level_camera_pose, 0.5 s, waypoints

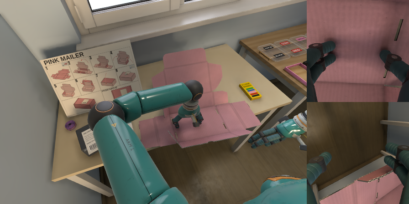R 386 623 253, -51 86 -8, -84 -51 -16, 86, tips 0 -52 146, 12 51 147, -12 51 147. L 105 638 364, 1 100 1, -98 1 -18, 70, tips 0 44 145, 12 -43 146, -12 -44 146. Base. Camera 657, -6 78 62, 100 8 0
R597656313449586492416449484086t500500500i500500500m500500500 L526659341501600501402501482070t500500500i500500500m500500500 B500500500

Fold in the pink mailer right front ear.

R594654321449586492416449484070t500509500i500490500m500490500 L526663341501600501402501482071t500499501i500490500m500504500
